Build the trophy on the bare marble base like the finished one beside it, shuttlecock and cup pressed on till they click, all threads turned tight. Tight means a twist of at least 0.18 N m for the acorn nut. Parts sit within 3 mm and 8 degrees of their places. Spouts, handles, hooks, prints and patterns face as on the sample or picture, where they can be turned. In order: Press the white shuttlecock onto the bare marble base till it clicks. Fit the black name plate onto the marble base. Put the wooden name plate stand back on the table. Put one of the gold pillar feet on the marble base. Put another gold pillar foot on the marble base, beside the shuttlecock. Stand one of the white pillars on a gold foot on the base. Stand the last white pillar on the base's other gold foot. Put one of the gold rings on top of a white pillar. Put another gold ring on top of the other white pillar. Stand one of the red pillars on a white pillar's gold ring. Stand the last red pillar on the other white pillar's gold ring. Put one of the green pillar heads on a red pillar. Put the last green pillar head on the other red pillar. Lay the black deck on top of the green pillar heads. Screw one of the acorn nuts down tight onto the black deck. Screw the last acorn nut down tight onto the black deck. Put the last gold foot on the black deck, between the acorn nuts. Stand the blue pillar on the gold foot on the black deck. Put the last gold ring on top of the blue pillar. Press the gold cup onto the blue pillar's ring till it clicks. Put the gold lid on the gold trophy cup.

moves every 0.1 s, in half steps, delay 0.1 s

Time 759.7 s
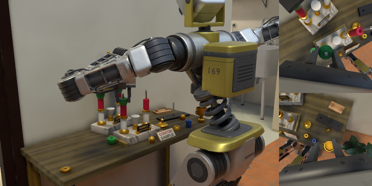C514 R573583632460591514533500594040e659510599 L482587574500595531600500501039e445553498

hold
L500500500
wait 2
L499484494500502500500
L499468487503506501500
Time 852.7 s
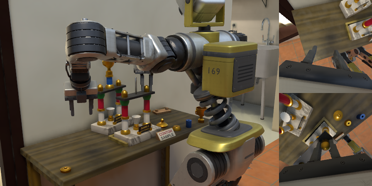C514 R508580595500600500598500519025e570531631 L447583518490591541597500523053e470511429

R501500502500520500500
R498500501500518500500
R498500501500512500500
hold
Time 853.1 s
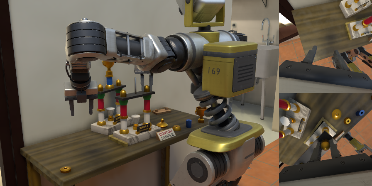C514 R508580595500600500600500509025e570531631 L447583518490591541597500523053e470511429

R500500500
hold
hold
R500500500500504500514
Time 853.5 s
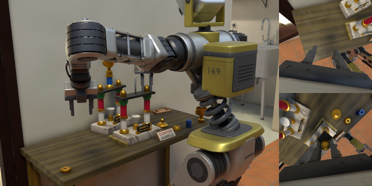C514 R508580595500600500600500508025e570532631 L447583518490591541597500523053e470511429

hold
R500500500500504500500
hold
hold
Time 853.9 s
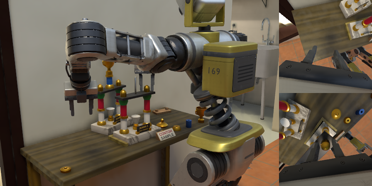C514 R508580595500600500600500507039e570532631 L447583518490591541597500523053e470511429

hold
R505482501
R512466504
R523456507500502500500
R535458511
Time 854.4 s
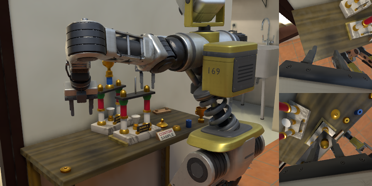C514 R509577596500600500600500506039e571530632 L447583518490591541597500523053e470511429

R547474516500502500500
R556498520500502500519
R566530521
R571556520499502498500
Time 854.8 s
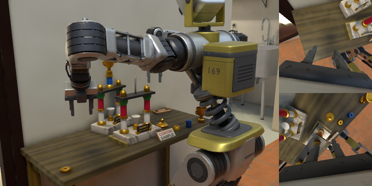C514 R519571599500600500600500505054e581528634 L447583518490591541597500523053e470511429

R567576518499504498500
R558588514
R549596512
R543600509
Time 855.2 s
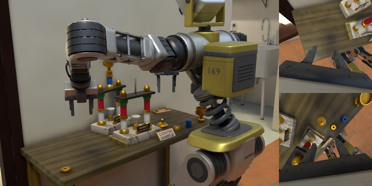C514 R533586603500600500600500503058e597535636 L447583518490591541597500523053e470511429

R539602507
R535602504
R528598504e524530490
R523590503
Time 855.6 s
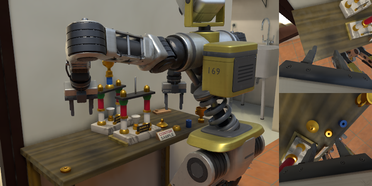C514 R540605604500600500600500503058e607544633 L447583518490591541597500523053e470511429

R514570503
R507548500
R503524501
hold
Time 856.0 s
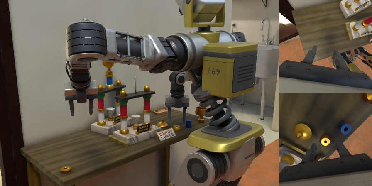C514 R545624605500600500600500503058e609550631 L447583518490591541597500523053e470511429

hold
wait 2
R498504497501502502500
R496512493501504502500
R497522495
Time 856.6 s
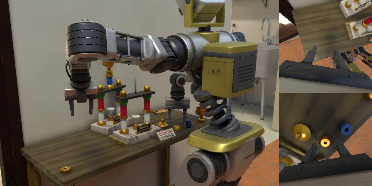C514 R545625604500600500600500502058e609550631 L447583518490591541597500523053e470511429

R499526498
R500524500
R500516500
R500508500
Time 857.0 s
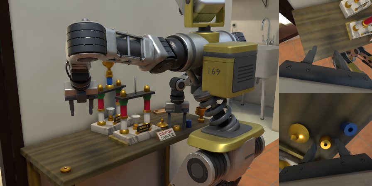C514 R544629604500600500600500501058e608553630 L447583518490591541597500523053e470511429

hold
hold
R500500500500500500460
R500500500500500500460
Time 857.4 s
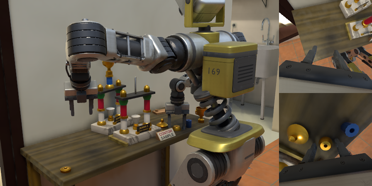C514 R544631604500600500600500501058e608553630 L447583518490591541597500523053e470511429

R500500500500500500460
R500500500500500500490
R500500500500500500490
R500500500500500500490
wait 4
R500482500
R499460498
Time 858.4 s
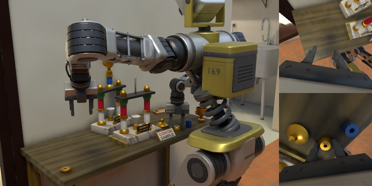C514 R544631604499600500600501501043e608553630 L447583518490591541597500523053e470511429

R496436498e499470510
R495418496
R490406492
R484400486
